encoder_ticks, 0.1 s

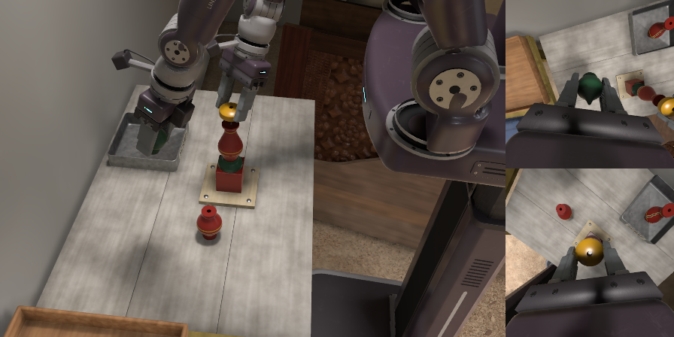R joints -20 12 61 90 89 9 61, 402 -29 235, 22 25 -94, 78 -63 2, 48. L joints -4 23 36 93 1 10 162, 506 157 288, 32 -3 -95, -34 -94 -9, 40. Torso joints 842. Base. Camera 240 806 889, 9 -71 -70, -99 -17 4
1824,2183,2743,3066,3058,2154,2741,48,2002,2310,2458,3103,2061,2157,3892,40,842,0,0,2048

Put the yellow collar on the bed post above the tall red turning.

1826,2180,2750,3063,3060,2155,2738,38,2002,2310,2458,3104,2062,2157,3892,30,842,0,0,2048
